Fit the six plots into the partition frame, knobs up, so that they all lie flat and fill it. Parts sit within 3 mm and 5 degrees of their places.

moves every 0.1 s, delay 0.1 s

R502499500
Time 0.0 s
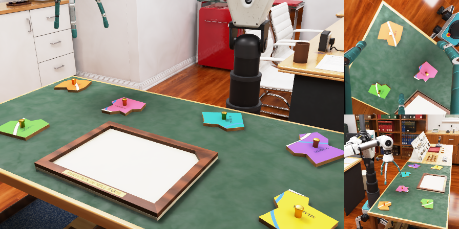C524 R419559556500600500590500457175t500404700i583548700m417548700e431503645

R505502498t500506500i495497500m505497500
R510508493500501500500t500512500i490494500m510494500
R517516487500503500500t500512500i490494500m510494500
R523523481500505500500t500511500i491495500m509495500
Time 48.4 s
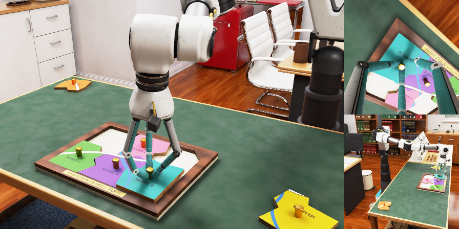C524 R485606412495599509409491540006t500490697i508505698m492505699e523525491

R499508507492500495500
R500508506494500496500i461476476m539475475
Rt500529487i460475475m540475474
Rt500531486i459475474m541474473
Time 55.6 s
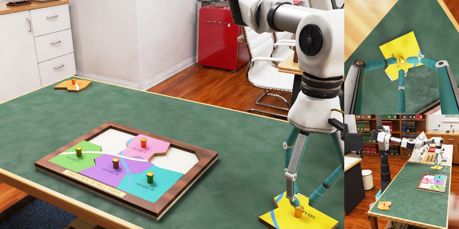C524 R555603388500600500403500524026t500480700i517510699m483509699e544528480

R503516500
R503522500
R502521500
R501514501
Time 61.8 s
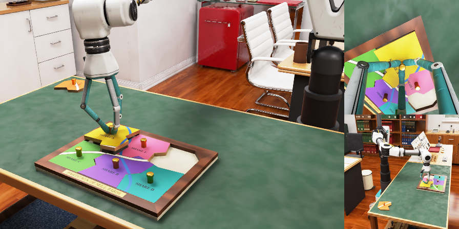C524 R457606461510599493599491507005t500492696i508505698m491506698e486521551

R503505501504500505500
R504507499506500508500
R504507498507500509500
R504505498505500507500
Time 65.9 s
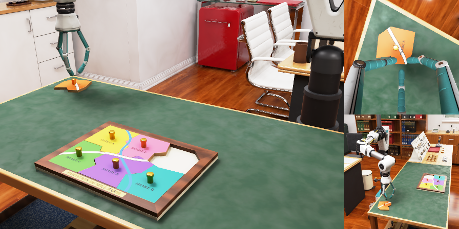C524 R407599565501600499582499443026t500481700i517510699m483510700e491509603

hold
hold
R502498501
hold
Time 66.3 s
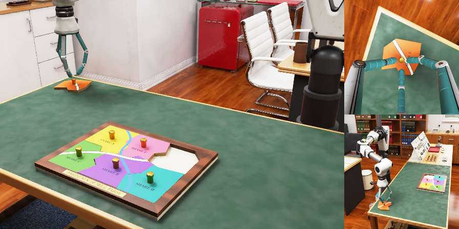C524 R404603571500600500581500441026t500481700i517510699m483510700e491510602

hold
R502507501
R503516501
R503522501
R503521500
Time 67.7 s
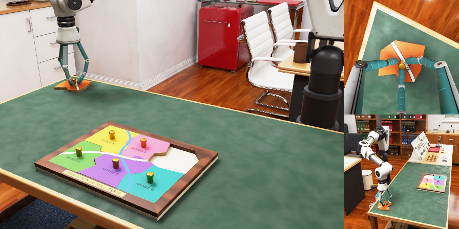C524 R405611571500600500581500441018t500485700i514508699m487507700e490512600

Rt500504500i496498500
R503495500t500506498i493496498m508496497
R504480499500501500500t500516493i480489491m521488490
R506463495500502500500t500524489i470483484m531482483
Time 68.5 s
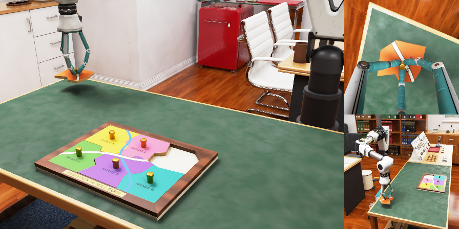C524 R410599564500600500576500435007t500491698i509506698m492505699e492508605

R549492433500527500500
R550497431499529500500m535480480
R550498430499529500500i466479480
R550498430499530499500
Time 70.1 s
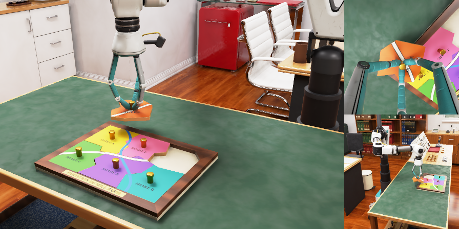C524 R471596476500600500460500408006t500491698i509506698m492505698e484516569

R550498431499530500500
R549499431500529500500
R549502432500526500500t500524490m534481480
R547508435499521500500
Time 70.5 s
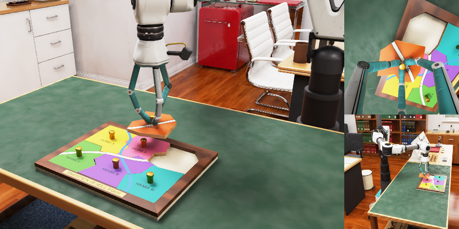C524 R486596453500600500433500426006t500491698i509506698m492505698e486519548

R537519449499514500500
R526527466e515514465
R514523483
hold
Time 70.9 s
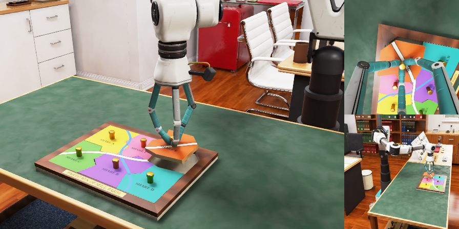C524 R497602437501600500422500437006t500491698i509506698m493505698e492524530

hold
hold
R501499501500500501500i465480479
hold
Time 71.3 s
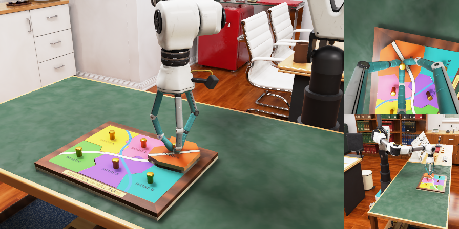C524 R498605436501600499422500437006t500491698i509506698m493505698e493525529

hold
R502498501499499503500t500525489i464479478m536480479
R502499502498497506500
R503499502497497509500
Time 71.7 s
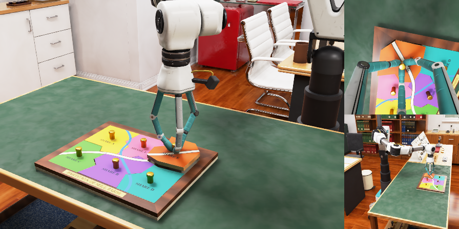C524 R498605436499600499422498437006t500491698i509506698m492505698e493525529

R505500502496498510500i463478478m537480478
R506501502497499509500
R505503502497500507500
R505502502
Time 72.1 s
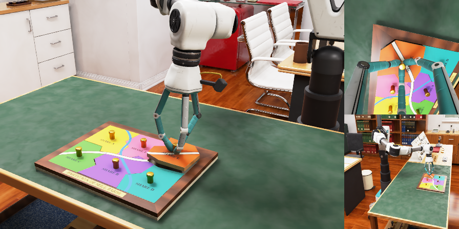C524 R498606437489599495425488435006t500491698i509506698m492505698e493525531

R504502502
R502503501501500497500
R500505500503500493500
R498507499504500490500
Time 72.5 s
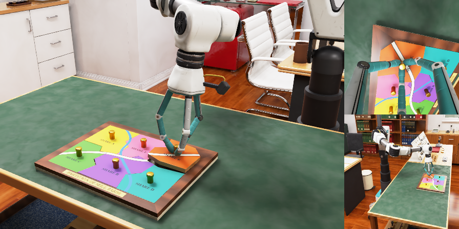C524 R499607437488599495425487436006t500491698i509506698m493505698e492526531

R498507499505500488500
R499505499
hold
hold
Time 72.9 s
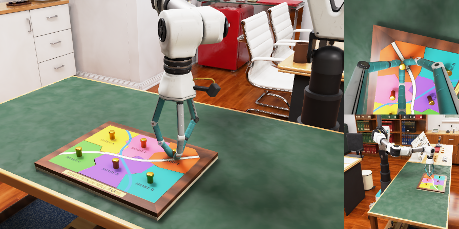C524 R498609437499600500424499435006t500491698i509506698m493505698e494527529

R502499501500500499500
hold
hold
R502500501t500519493i471483484m529484485
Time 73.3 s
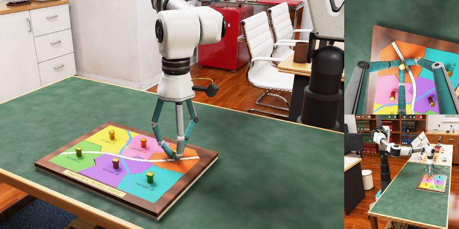C524 R498609437500600500424500435006t500491698i509506698m493505698e494527529

Rt500506498i490494496m510494496
Rt500499500i501500500m499500500
R502500500t500499500i501500500m499501500
Rt500499500i501501500m499501500
R501497500t500498500i501501500m499501500
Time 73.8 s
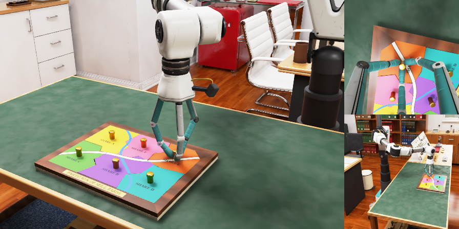C524 R498610437500600500424500435011t500489698i511507699m490506699e494527529

R501482501t500495500i504502500m495503500
R502462502t500494501i505502501m493503501e495483503
R505441507t500495501e492475506
R510429513t500497501e490469511
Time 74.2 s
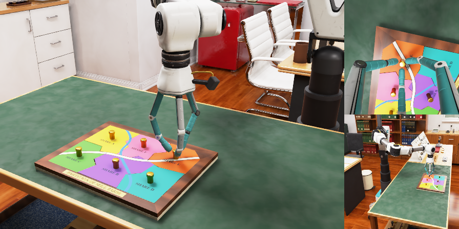C524 R498603437500600500424500435022t500483699i515509699m485509699e493526529

R512432517
R512441518
R510461514t500499500
R506478508501500500500
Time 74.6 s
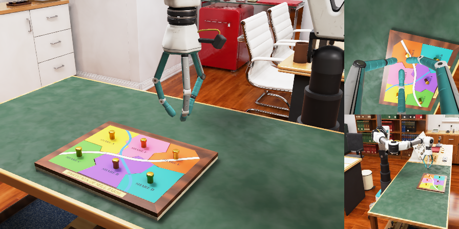C524 R501583442500600499424499435025t500481699i516509699m483510699e490516533

hold
hold
hold
hold
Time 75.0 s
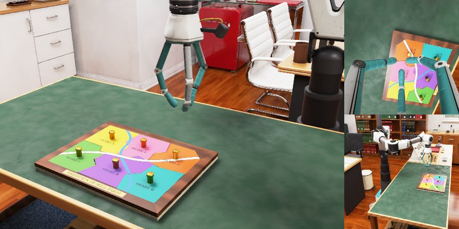C524 R502580443500600500424500435025t500481699i516509699m483510699e490514534

hold
hold
hold
hold
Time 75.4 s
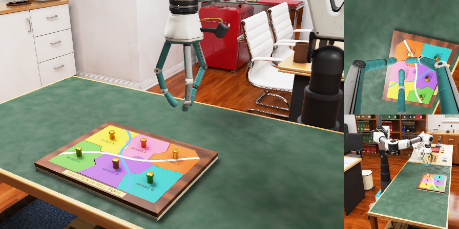C524 R502580443500600500424500435025t500481699i516509699m483510699e490514534

hold
hold
hold
hold
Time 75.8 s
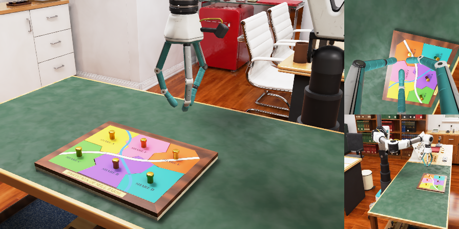C524 R502580443500600500424500435025t500481699i516509699m483510699e490514534

done
